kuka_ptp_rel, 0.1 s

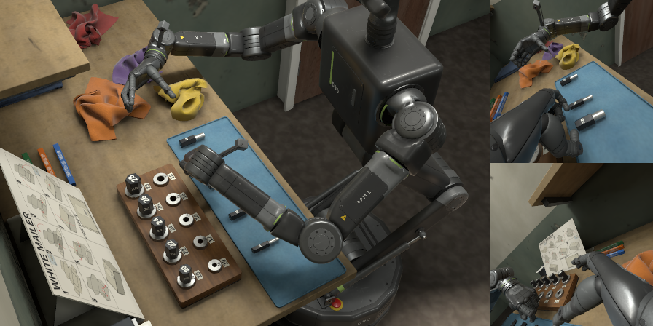R joints 24 41 -1 87 -65 61 -172, 521 -257 146, -5 97 -23, 99 9 14, 96, tips 15 -12 123, 21 106 124, 4 106 125, -13 107 122, -28 104 102. L joints 60 18 -52 88 83 -83 -23, 443 -19 55, -24 -2 -97, -11 99 1, 24, tips 16 -20 106, 17 -74 107, 7 -44 74, -10 -40 66, -21 -39 60. Torso joints 241. Base. Camera 752 881 1227, -27 -59 -76, -92 38 3

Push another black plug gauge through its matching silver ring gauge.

L: PTP_REL {A1 -0.76, A2 -0.36, A3 -0.03, A4 -1.19, A5 0.89, A6 -0.22, A7 -0.14}
L: GRIP(24.1)
